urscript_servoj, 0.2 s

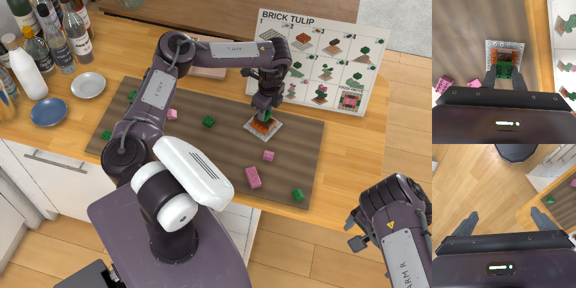R joints -23 146 46 119 -66 46 163, 409 -175 323, 0 0 -100, 0 100 0, 110. L joints 98 44 -115 69 -73 12 40, 572 356 83, 0 1 -100, 96 26 0, 30. Torso joints 831. Base. Camera -20 -232 1176, 30 45 -84, 83 -56 0
servoj([-0.4001, 2.5484, 0.7976, 2.0739, -1.1521, 0.7955, 2.8463]) # right
rq_move(0) # right
servoj([1.7074, 0.7732, -2.0139, 1.2014, -1.2772, 0.2067, 0.7051]) # left
rq_move(185) # left
set_torso([0.831])
set_base([0.000, 0.000, 0.0000])

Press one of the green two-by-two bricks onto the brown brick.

servoj([-0.3984, 2.5460, 0.7982, 2.0773, -1.1525, 0.7949, 2.8477]) # right
servoj([1.7093, 0.7726, -2.0130, 1.2020, -1.2799, 0.2070, 0.7056]) # left
rq_move(211) # left
